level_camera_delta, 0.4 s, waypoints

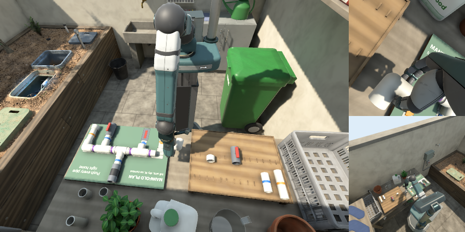R -22 755 384, 18 80 58, -23 60 -76, 35, tips 15 22 124, 24 72 125, 7 73 125. Base. Camera 1732, -2 79 61, 100 2 0

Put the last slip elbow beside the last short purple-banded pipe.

R432539476499478500485t501513497i499493499m500493498
